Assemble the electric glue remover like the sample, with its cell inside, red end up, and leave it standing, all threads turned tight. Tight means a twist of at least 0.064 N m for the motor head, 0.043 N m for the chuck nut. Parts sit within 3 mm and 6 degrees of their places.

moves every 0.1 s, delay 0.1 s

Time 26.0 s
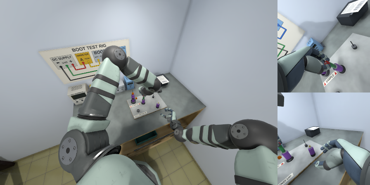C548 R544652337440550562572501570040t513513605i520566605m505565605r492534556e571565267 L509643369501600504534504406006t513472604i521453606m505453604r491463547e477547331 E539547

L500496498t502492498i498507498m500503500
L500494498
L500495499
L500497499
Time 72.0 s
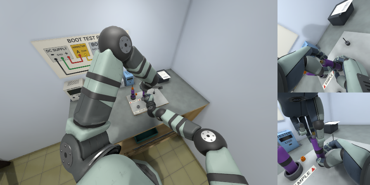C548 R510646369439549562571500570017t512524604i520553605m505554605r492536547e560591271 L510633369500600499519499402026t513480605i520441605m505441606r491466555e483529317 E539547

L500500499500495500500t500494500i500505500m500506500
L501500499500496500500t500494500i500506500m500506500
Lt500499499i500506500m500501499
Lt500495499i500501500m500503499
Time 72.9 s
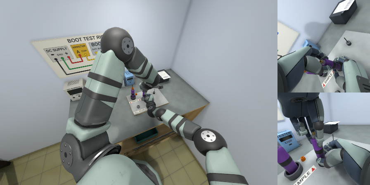C548 R510646369439549562571500570017t512525604i520553605m505554605r492536547e560591271 L510633369500600499524499403017t512476605i520446606m505446606r491466553e485530317 E539547

L500499499500532500500t502484495i499507497m500509496r500500498
L499499499501537500500r500500498
L499499499501534500500r500500498
L500499499500532500500t499485495i499507498m500507497r500499498
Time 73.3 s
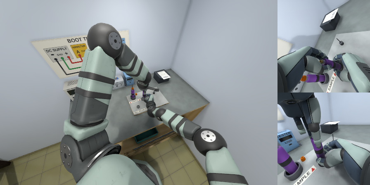C548 R510646369439549562571500570017t512524604i520553605m505554605r492536547e560591271 L510633369499600499488499401017t514475605i520446605m505446606r491466551e474528319 E539547

L501499500500529500500t497485495m500508497r500499498e465507509
L500499500500519500500t496483494i499509498r500499498
R499500498 L500499499t496481493i499510497m500509496r500499498
L501499499500500500500t496480493
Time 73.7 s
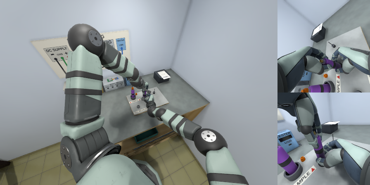C548 R511645369439549562572500570017t513524604i520553605m505554604r492536547e560591271 L510633369499600499451499413016t516475605i520445605m504447606r491465548e462529321 E539547

Rt502528488m499487495
Lt495480493
hold
hold
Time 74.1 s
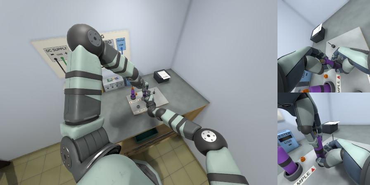C548 R510645369439549562572500570017t513524604i520553605m505554604r492536547e560591271 L510633369499600499451499413016t516475605i520446605m504447605r491464547e461529321 E539547

Lt497483494i499509497
L500499498500501500500t498492498i499504499m500504499
R499501498 Lt500501500i500499500m500499500
L500499499500500500500
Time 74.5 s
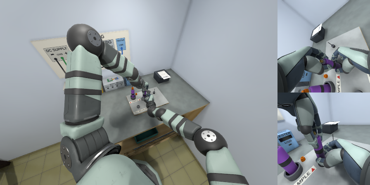C548 R510645369439549562572500570017t513524604i520553605m505554604r492536547e560591271 L510633369499600499451499413017t516476605i520446605m504447606r491464547e461529321 E539547

Li500499500m500499500
Lt499500500i500499500m500499500
Lt499501500i500498500m500498500
R500501498 Lt499506500i500495500m500493500r500501501
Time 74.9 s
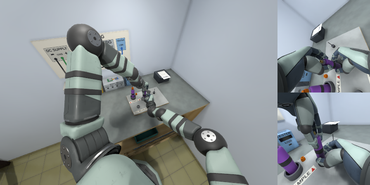C548 R510645369439549562572500570017t513524604i520553605m505554604r492536547e560591271 L510633369499600499451499413020t516478605i520444605m504445606r491464547e461529321 E539547

Rt501528488i498485494 Lt498507499i500495500r500501504
Lt497505499i500497500m501496499
Lt498501499r500501505
Rt500522492i498488496m500490496 Lt499500500i500499500m501499500r500501504
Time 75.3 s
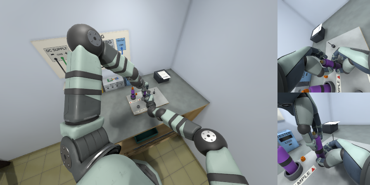C548 R510645369439549562571500570017t513524604i520553605m505554604r492536547e560591271 L510633369499600499451499413032t514484604i520439605m505439605r491465551e461529321 E539547

Rt500508498i499496499m500497499 L500494498t499500500r500501504
Rt500499500i500501500m500501500 L500488498501501500500
L500485499502506500500
Ri500501500 L499486500503511500500t500498500i500502500m500502500
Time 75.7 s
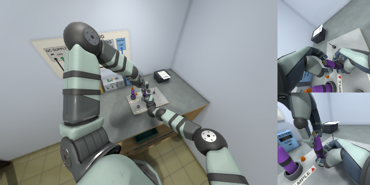C548 R510646369439549562571500570020t513522604i520555605m505555605r492536547e560591271 L510630369499600500449499414032t513483604i520438605m505438605r491466555e460528320 E539547

Rt499500500m500501500 L497487500503516500500t500497500
Rt500498500i500502500m500503500 L496487501504518500500t501491499i499505500m500505499r500500499
Rt499493500i500507500m500507500r500499502 L496486502504519500500t500499500i500501500m500501500r500500501
Rt500490500i500511500m500511500r500499504 L495486502504519500500
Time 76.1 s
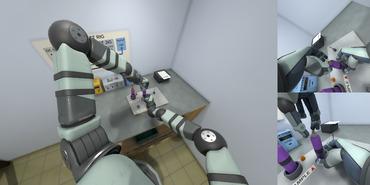C548 R510646369439549562571500570023t513521604i520556605m505558605r492536547e560591271 L509624369500600505431503428024t513478604i520442605m505441605r491466555e453527318 E539547

Rt500492500i500508500m500507500r500498505 L494487502504519500500r500500501
Rt500496500r500499505 L494487502504519500500i500499500
R500499499r500499504 L495488503504519500500
Rr500500503 L495490502504519500500
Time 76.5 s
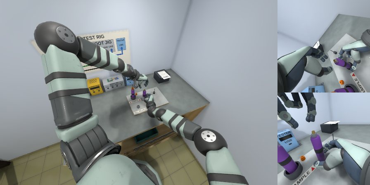C548 R510646369439549562571500570040t513513604i520565605m505566605r492534553e560591271 L507619371502599510413507450027t513481604i520441605m505441605r491466556e445527317 E539547

L494491503503518501500
L493492503502519501500
L493494504502519502500
L493496505501519502500
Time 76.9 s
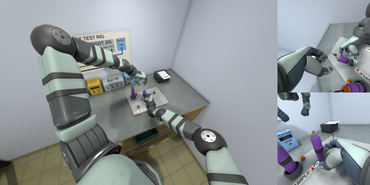C548 R510646369439549562571500570040t513513604i520565605m505566605r492534555e560591271 L504616373505599513403508477028t513481604i520441605m505441605r491466556e442529317 E539547

L492498505501519502500
L492501505501519503500
L492506504501518503500
L492512505501518503500
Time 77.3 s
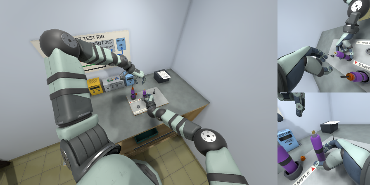C548 R510646369439549562571500570040t513513604i520565605m505566605r492534555e560591271 L501616376505599513400504505028t513481604i520441605m505441605r491466556e442532320 E539547

L490525507497515503500
L489538509493510503500
L489543509492506503500
L491540507493504503500
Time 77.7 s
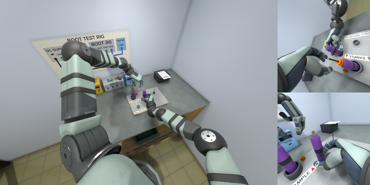C548 R510646369439549562571500570040t513513604i520565605m505566605r492534555e560591271 L496628379503600506403501524028t513481604i520441605m505441605r491466556e446541328 E539547

L495529503496503502500
L497518501498501501500
L499507499499500501500
hold
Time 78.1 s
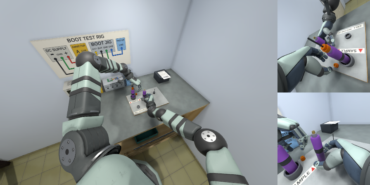C548 R510646369439549562571500570040t513513604i520565605m505566605r492534555e560591271 L494640381500600499404500527028t513481604i520441605m505441605r491466556e449553334 E539547

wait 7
L501498498
hold
hold
hold
L500503499
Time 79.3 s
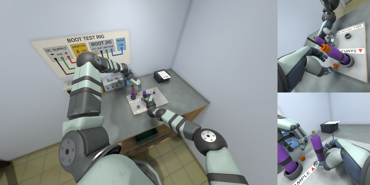C548 R510646369439549562571500570040t513513604i520565605m505566605r492534555e560591271 L494640381500600499404500527028t513481604i520441605m505441605r491466556e449553335 E539547

L500507499
L500514498
L500518498500501499500
L500519498
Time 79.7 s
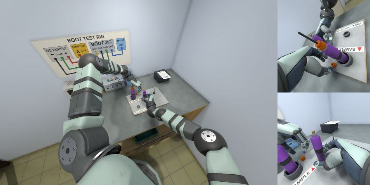C548 R510646369439549562571500570040t513513604i520565605m505566605r492534555e560591271 L494644381500600499404500527028t513481604i520441605m505441605r491466556e450556336 E539547

L500515498t500499500i500502500m500502500
L500511498t500495500i500505500m500505500
L500507498i500505500m500505500
L500504498i500505500m500505500
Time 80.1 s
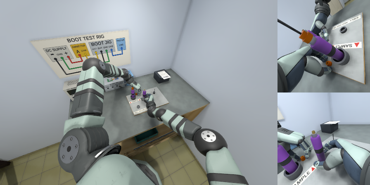C548 R510646369439549562571500570040t513513604i520565605m505566605r492534555e560591271 L494651381500600499404501528023t513479604i520443605m505444605r491466556e451561337 E539547

Lt500496500i500505500m500505500
Li500505500m500505500
Lt500496500i500506500m500506500
Lt500496500i500506500m500506500
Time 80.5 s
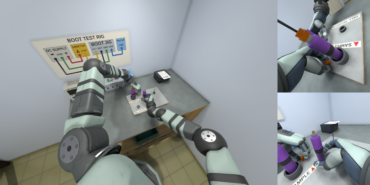C548 R510646369439549562571500570040t513513604i520565605m505566605r492534555e560591271 L494652381500600499404501528013t513475604i520449606m505449606r491466556e451562337 E539547

Lt500501500i500501500m500506500
Lt500498499i499503499m500501499
Lt500493498i499504498m500502498r500500499
Lt501487497i499506498m500502498r500500497
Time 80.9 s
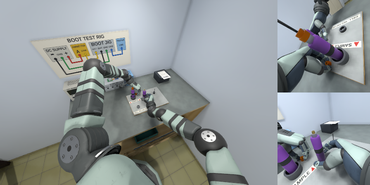C548 R510646369439549562571500570040t513513604i520565605m505566605r492534555e560591271 L494651381500600499404501528011t513476605i520451606m505453606r491466556e451562337 E539547

Lm500503498
L500496498
L500491498t501490497m500504498r500500498
L501482497501500500500i498507498r500500498
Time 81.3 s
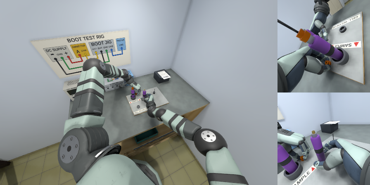C548 R510646369439549562571500570040t513513604i520565605m505566605r492534555e560591271 L494651381500600499404501528009t512473604i521451606m505453605r491466553e451561337 E539547

L503471496503500499500r500500498
L506460494504500499500t502492498i498506498m499503499r500500498
L507452492505500499500t502494498m499502499r500500498e491467485
L509448490505500498500t502493498i499506498r500499498e490466482
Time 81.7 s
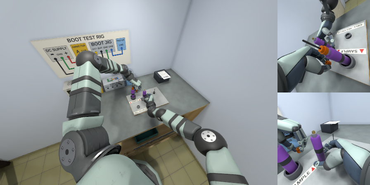C548 R510646369439549562571500570040t513513604i520565605m505566605r492534555e560591271 L496638380501600503404500528009t512473604i520451606m505453605r491466550e450552334 E539547

L510449488505500497500
L517459484t501492498r500499499
L527474478500500500500r500499499
L529490477496500502500t501491498
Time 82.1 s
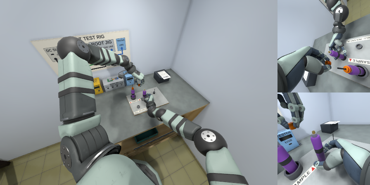C548 R510646369439549562571500570040t513513604i520565605m505566605r492534555e560591271 L502619375504600509404502528009t513474604i520451606m505454605r491465549e447538326 E539547

L523503482492500503500r500499499
L513510489492500503500
L505511495i498507498
L501507498499500500500r500500499
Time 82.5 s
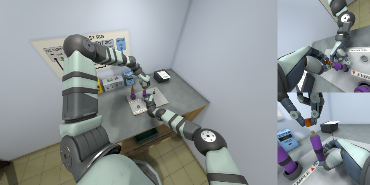C548 R510646369439549562571500570040t513513604i520565605m505566605r492534555e560591271 L510621368500600500404500528009t512473604i521451606m505454605r491464548e451537326 E539547

Lt502491497
hold
L500499498
Li499508497
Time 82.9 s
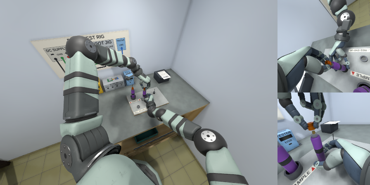C548 R510646369439549562571500570040t513513604i520565605m505566605r492534555e560591271 L510622368500600499404501528008t513473604i520451606m505453605r491464547e452538327 E539547

hold
hold
hold
L500499499499500500500
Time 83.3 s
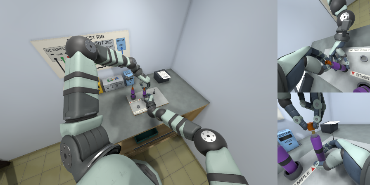C548 R510646369439549562571500570040t513513604i520565605m505566605r492534555e560591271 L510622368501600499404501528008t512473604i521451606m505454605r491464547e452538327 E539547

L500499500497500499500
L501500500495500498500
L500501500493500498500
L500501500494500499500
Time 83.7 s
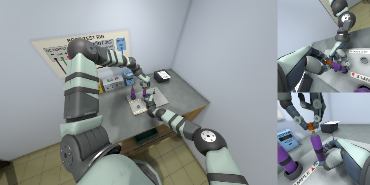C548 R510646369439549562571500570040t513513604i520565605m505566605r492534555e560591271 L510622369502600494404504528008t512473604i521451606m505454604r491464547e452540328 E539547

L500500500496500499500
hold
hold
hold
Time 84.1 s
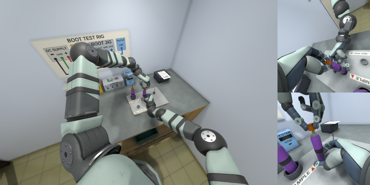C548 R510646369439549562571500570040t513513604i520565605m505566605r492534555e560591271 L510623369503599489404506527008t512473604i521451606m505454604r491464547e451543330 E539547

hold
hold
Li498508497m500501501
hold
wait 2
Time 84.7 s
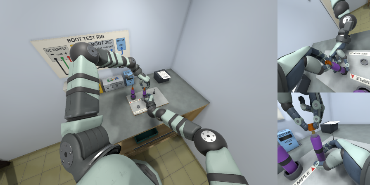C548 R510646369439549562571500570040t513513604i520565605m505566605r492534555e560591271 L510623369503599489404506527008t512473604i521451606m505453606r491464547e451543330 E539547

L500499498501500500500
L500500498
L500500498501500500500
L500501498
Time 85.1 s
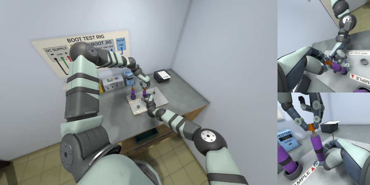C548 R510646369439549562571500570040t513513604i520565605m505566605r492534555e560591271 L510623369503599489404506527008t512473604i521451606m505454606r491464547e451543330 E539547

hold
L500501499
hold
L500501498
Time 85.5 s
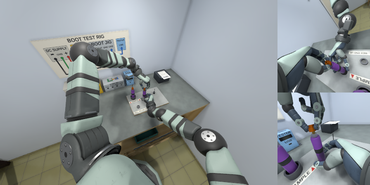C548 R510646369439549562571500570040t513513604i520565605m505566605r492534555e560591271 L510624369503599490404506527008t512473604i521451606m505454606r491464547e451543330 E539547

L500501498
L500499499t503491498i497509497m500501499
hold
hold
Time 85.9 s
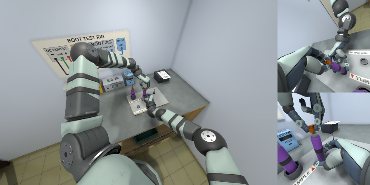C548 R510646369439549562571500570040t513513604i520565605m505566605r492534555e560591271 L510624369503599490404506527008t512473604i521451606m505454606r491464547e451543330 E539547

hold
hold
hold
L500497498
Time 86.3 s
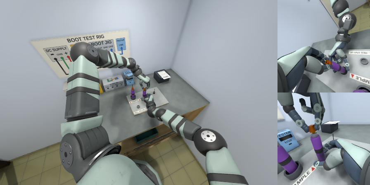C548 R510646369439549562571500570040t513513604i520565605m505566605r492534555e560591271 L510624369503599490404506527008t513473604i520450606m505454605r491464547e451543330 E539547

L500496498
hold
hold
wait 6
L501499499499500502500t501491498
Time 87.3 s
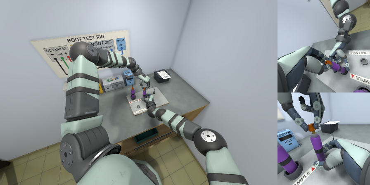C548 R510646369439549562571500570040t513513604i520565605m505566605r492534555e560591271 L510623369503599490404506527008t513473604i520450606m505454605r491464547e451543330 E539547

hold
L501500498
L500500498
L500500498
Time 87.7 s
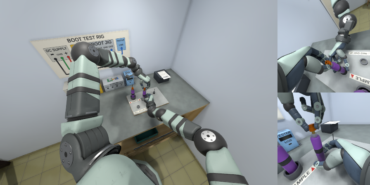C548 R510646369439549562571500570040t513513604i520565605m505566605r492534555e560591271 L511623369502599489404505527008t512473605i520451606m505454605r491464547e452543330 E539547

L500501498
hold
L500501499
L500499499
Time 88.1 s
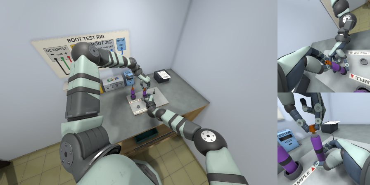C548 R510646369439549562571500570040t513513604i520565605m505566605r492534555e560591271 L511624369502599489404505527008t512473605i520451606m505454605r491464547e452543330 E539547

hold
hold
hold
L500499498
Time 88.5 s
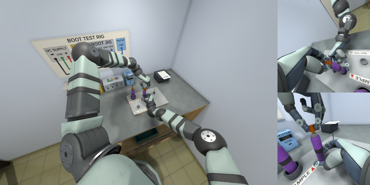C548 R510646369439549562571500570040t513513604i520565605m505566605r492534555e560591271 L511624369502599489404505527008t512473605i520451606m505454605r491464547e452543330 E539547

hold
hold
L500498498
L500497498
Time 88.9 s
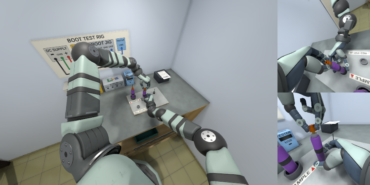C548 R510646369439549562571500570040t513513604i520565605m505566605r492534555e560591271 L511624369502599489404505527008t512473605i520451606m505454605r491464547e452543330 E539547

hold
hold
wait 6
L500498499501500502500
hold
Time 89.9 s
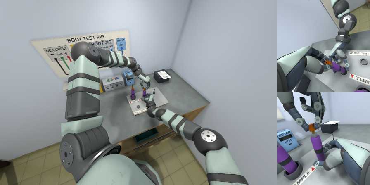C548 R510646369439549562571500570040t513513604i520565605m505566605r492534555e560591271 L511623369501599489404504527008t512473605i520451606m505454605r491464547e452543330 E539547

L500499498501500501500
L500501498
L500501498
hold
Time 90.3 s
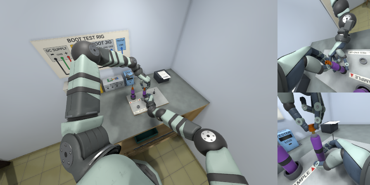C548 R510646369439549562571500570040t513513604i520565605m505566605r492534555e560591271 L510623369500599490404503527008t512473605i520451606m505454605r491464547e453542330 E539547

L500500498
L500501498
hold
L500500499
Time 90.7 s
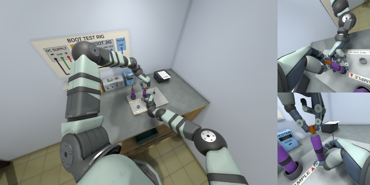C548 R510646369439549562571500570040t513513604i520565605m505566605r492534555e560591271 L511624369500599490404503527008t512473605i520451606m505454605r491464547e453542330 E539547

L500500499
hold
L500500498
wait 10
L500499499500501500500t501493498i499506498
Lt500498499i500502499m501500500
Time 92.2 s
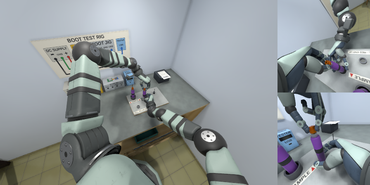C548 R510646369439549562571500570040t513513604i520565605m505566605r492534555e560591271 L511624369500599490404503527008t512473605i520451606m505454605r491464547e453543330 E539547

Lt500501500i500499500m500499500
L500498498
L500494498500499500500t500501500i499499500m499499500
L500490498t500501500m500498500
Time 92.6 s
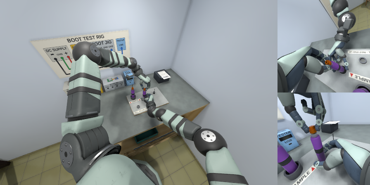C548 R510646369439549562571500570040t513513604i520565605m505566605r492534555e560591271 L510624369500599490404503528011t512474605i520449606m505453605r491464547e453543330 E539547

L500487498t500504500i500497500m500496500
L500488498t500506500i500493500m500491500r500501503
L500492498t500506500i500492499m500490500r500501504
Lt501503500i500495499r500501504
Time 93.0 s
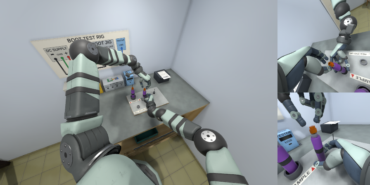C548 R510646369439549562571500570040t513513604i520565605m505566605r492534555e560591271 L511620369500599490404503527020t512479605i519445606m505447605r491465548e452541329 E539547

Lr500501505
Lm501499500r500501504
Lr500501504
hold
